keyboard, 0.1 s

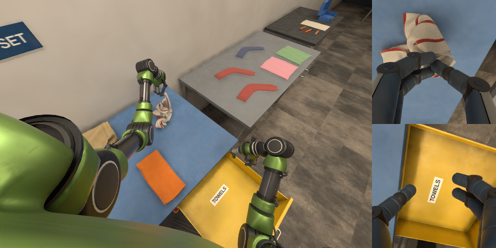R 283 700 265, 1 100 4, 90 1 -43, 50, tips 0 -34 145, 12 33 146, -12 33 146. L -159 642 695, 0 100 0, 62 0 79, 0, tips 0 4 142, 12 -6 144, -12 -5 144. Base. Head 20 55. Camera 1614, 0 82 57, 100 0 0

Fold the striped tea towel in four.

R> r11 L> r12
